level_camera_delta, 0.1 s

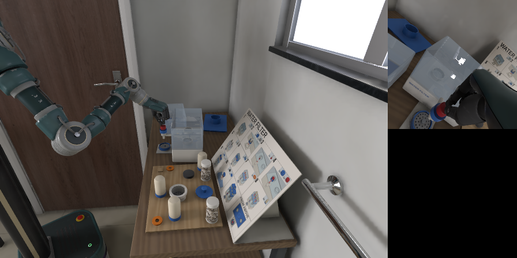R -147 473 917, 14 99 3, 98 -14 11, 0, tips 14 39 125, 17 50 125, 6 43 73, -10 40 65, -21 39 59. Base. Camera 628, 0 49 87, 100 0 0

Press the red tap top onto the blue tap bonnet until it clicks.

R500505500500500500501t500504499i500501500m500500500l500500500 B500500500
